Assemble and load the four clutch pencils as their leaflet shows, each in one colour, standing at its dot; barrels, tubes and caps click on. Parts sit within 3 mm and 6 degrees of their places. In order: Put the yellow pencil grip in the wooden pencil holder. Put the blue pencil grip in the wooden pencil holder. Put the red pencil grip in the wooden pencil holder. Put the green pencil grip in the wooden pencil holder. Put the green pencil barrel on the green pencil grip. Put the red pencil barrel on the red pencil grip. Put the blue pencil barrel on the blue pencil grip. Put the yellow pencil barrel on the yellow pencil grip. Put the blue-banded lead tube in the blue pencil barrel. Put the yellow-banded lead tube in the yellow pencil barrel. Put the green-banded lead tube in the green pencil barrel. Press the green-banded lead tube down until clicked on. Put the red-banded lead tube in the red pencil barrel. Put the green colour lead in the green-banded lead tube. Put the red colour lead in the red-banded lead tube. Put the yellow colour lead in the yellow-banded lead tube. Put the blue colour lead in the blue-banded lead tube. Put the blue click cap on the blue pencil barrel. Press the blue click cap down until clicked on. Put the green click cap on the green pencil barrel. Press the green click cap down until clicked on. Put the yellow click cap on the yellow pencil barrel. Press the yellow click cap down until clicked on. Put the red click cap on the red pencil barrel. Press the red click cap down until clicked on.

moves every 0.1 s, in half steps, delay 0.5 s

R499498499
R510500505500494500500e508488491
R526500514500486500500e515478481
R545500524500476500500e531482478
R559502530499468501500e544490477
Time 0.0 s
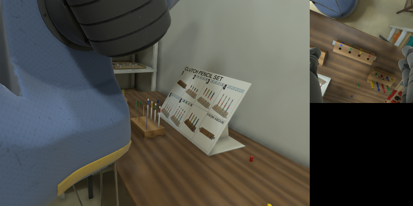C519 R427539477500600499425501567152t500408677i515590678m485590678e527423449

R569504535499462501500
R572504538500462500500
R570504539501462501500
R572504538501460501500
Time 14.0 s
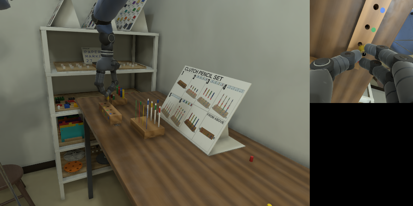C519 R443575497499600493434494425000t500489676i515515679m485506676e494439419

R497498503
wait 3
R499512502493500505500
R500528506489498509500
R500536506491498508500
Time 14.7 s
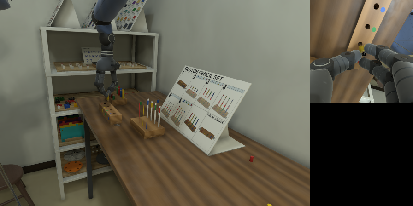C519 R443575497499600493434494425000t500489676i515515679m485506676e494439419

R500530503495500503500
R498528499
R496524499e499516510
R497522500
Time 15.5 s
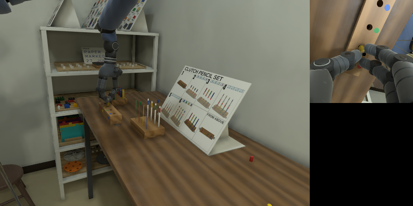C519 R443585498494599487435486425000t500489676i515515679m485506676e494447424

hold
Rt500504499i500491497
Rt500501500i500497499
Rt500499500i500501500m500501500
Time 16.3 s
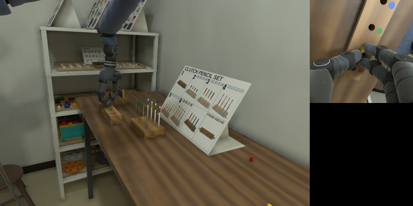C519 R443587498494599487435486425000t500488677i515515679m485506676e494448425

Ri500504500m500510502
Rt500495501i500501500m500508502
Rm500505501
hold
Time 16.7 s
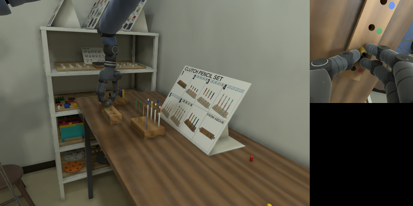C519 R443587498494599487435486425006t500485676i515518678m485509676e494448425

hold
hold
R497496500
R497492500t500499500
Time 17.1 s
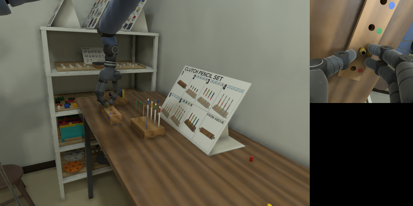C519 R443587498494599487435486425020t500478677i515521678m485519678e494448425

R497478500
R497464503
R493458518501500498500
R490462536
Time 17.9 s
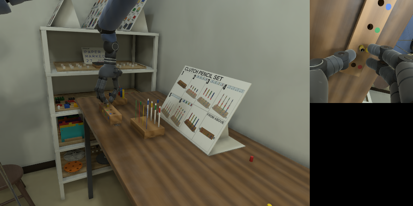C519 R443582499494599488435487425021t500478677i515521678m485520678e493445424

R478484604505500497500
R478484604
R479486600505500497500
R481490591
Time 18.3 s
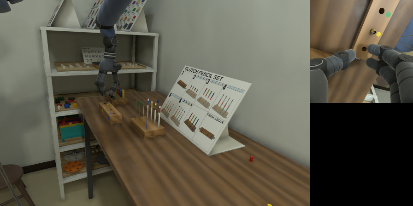C519 R440577515495599489435488425021t500478677i515521678m485520678e485443434

R483498580504500495500
R486510569504500495500
R490524546
R494532523
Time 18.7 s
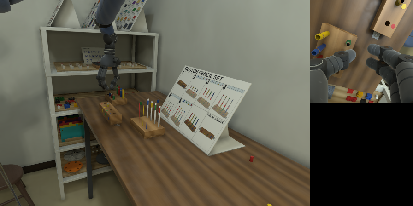C519 R436575536497599491435491425021t500478677i515521678m485520678e472445448

R498526506503500500500
R499512502
hold
hold
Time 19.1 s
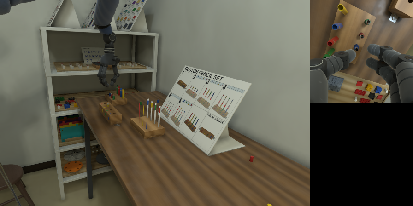C519 R434578551498600492435493425021t500478677i515521678m485520678e462449458

hold
hold
R498498499
R500498497
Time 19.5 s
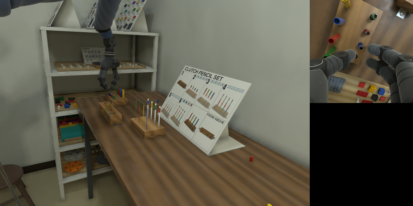C519 R433581552498600493435493425021t500478677i515521678m485520678e462452459

hold
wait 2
R498510499
R498522499
R496530499e494518510
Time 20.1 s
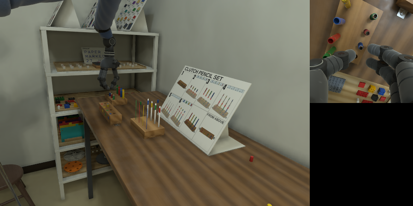C519 R434581552498600493435493425021t500478677i515521678m485520678e462452459

R497528500e495518509
R497524500
R498520499501500498500
hold
hold
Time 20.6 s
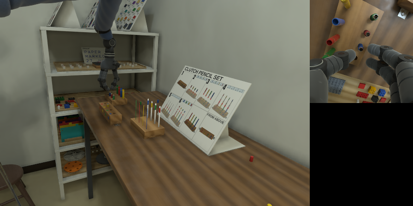C519 R434584552498600493435493425021t500478677i515521678m485520678e462454460

R498498499
hold
Rt500504500i500496500m500496500
Rt500505500i500495500m500495500
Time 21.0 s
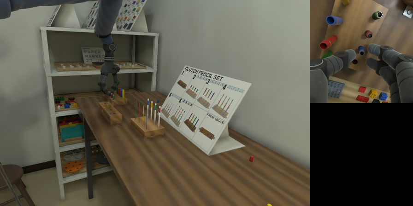C519 R433590552499600493435494424021t500478677i515521678m485520678e462457461

Rt500505500i500495500m500495500
Rt500505500i500495500m500495500
Rt500505500i500495500m500495500
Rt500505500i500495500m500495500
Rt500501500i500498500m500495500
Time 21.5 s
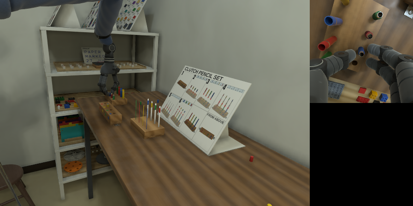C519 R434590552499600493435494424015t500480677i515518678m485518678e462457461

Ri500500499m500495500
Rt500503499i500497499m500499500
Rt500507497i500495498m500498498
Rt500509497i500492498m500497498
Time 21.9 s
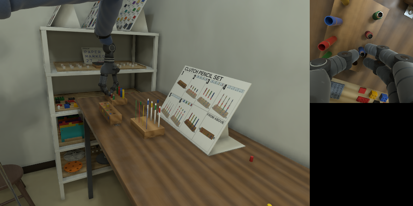C519 R433590552499600493435494424006t500485677i515514678m485513678e462457461

Rt500508497i500492497m500497498
hold
Ri500491496
hold
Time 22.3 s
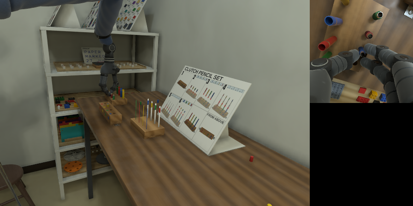C519 R434590552499600493435494424003t500486677i515514678m485509678e462457461

Ri500491497
hold
R498496499
R498486499
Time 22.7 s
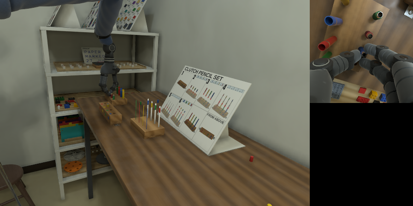C519 R434590552499600493435494424000t500488676i515514679m485506676e462457461

R498474499
R497462500
R497452497
R502438488
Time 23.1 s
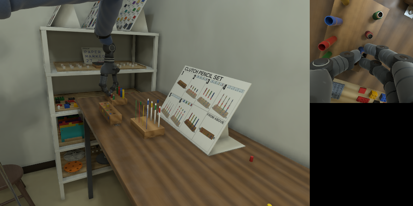C519 R434590552499600493435494424000t500488676i515514679m485506676e462457461

R506434474499500502500
R512448448
R520472423
R528488401497500500500e562476435
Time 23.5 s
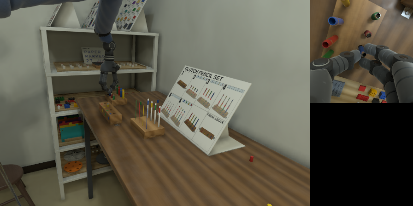C519 R433584552499600493435494424000t500488676i515514679m485506676e462452459

R530494392496500502500e565480429
R528498388e566484425
R528498388e565490422
R529498391e561490421
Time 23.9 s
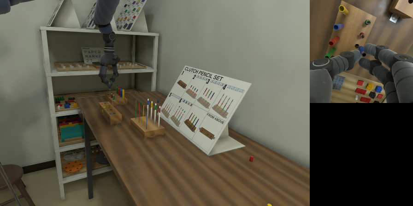C519 R435573544499600493435494424000t500488676i515514679m485506676e470444450

R530498389496500502500e558492418
R528498388e554492417
R527498390496500502500e549494416
R525498401e543494421
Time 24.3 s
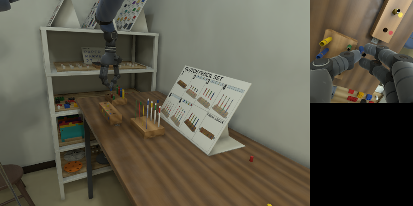C519 R442572522498600493435493424000t500488676i515514679m485506676e484440433

R523498410e538496427
R518498429e529496441
R513500443t500505498i500490496
R509506458496500502500
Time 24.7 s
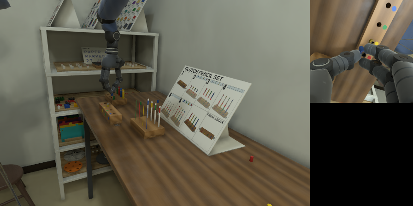C519 R449572496498600492435492424000t500488676i515514679m485506676e495437415

R507512467
R503512481
R501508493
R497502500
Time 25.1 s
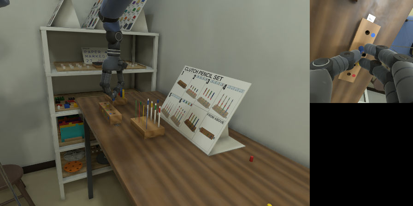C519 R454572481497600492435492424000t500488676i515514679m485506676e501436402

hold
hold
hold
hold
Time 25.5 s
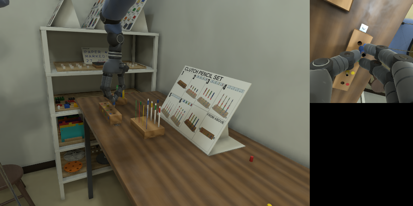C519 R455574476496599490435490425000t500488676i515514678m485506676e504437399

hold
R496498502
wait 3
R500512500
R502526501500500503500
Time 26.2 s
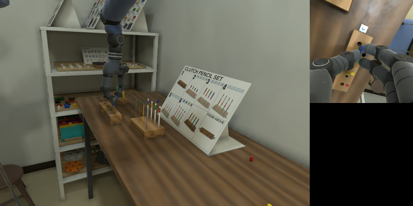C519 R455575476496599490435490425000t500488676i515514678m485506676e503438399

R502534501
R500530503
R497528500500500500500
R496524499e504516508
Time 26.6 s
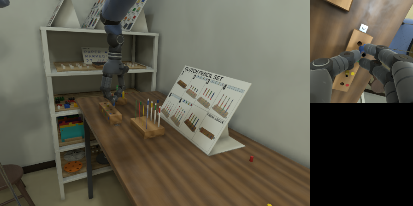C519 R455577476496599490435490425000t500488676i515514678m485506676e504438400

R497522500
R497520500
R497512500
R497502500
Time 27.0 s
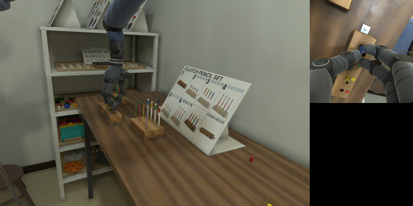C519 R456583476495599490435489425000t500488676i515514678m485506676e505444401

hold
hold
Rt500503499i500495498
Rt500501500i500499500
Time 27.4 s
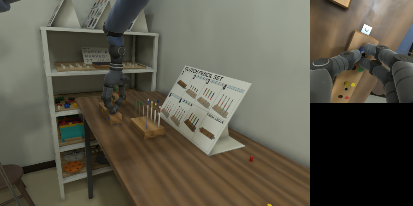C519 R456587476495599490435489425000t500488676i515514678m485506676e506446403

Rt500498500i500502500m500502500
Rt500497500i500503500m500503500
Rt500496499i500503499m500505500
Rt500492500i500507500m500510501
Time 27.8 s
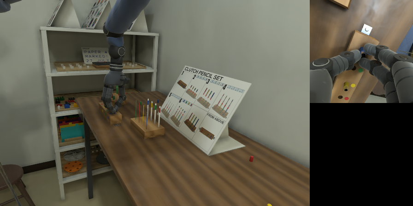C519 R456587476495599490435489425000t500488676i515514678m485506676e506446403

Ri500504500m500510502
Rm500509502
hold
hold
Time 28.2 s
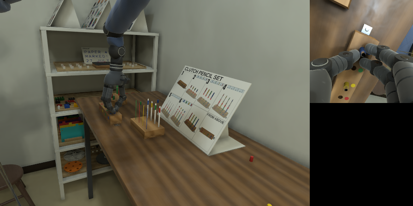C519 R456587476495599490435489425007t500484676i515517678m485509676e506446403

Rm500502500
hold
hold
R497496500
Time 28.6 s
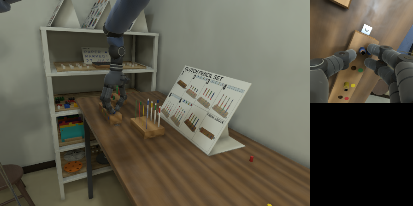C519 R456587476495599490435489425019t500478677i515521679m485519678e506446403

R497486500
R497468500
R494458510
R488462529
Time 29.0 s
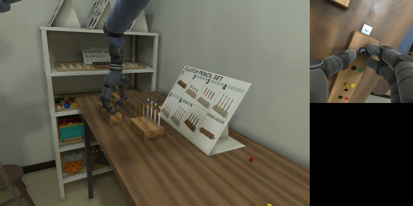C519 R456587476495599490435489425020t500478677i515521679m485520678e506446403

R483472554501500498500e476486538
R480482574e470494558
R475486592501500498500e464502571
R471488601501500498500e459508580
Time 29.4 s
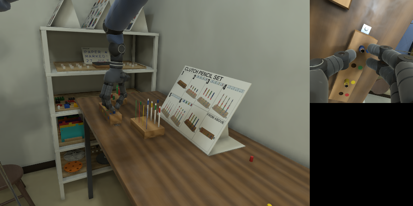C519 R456582477495599490435489425020t500478677i515521679m485521678e505443401

R468488606503500497500e452506582
R469486609e448506584
R469486609503500497500e445508582
R469486609503500497500e442508579
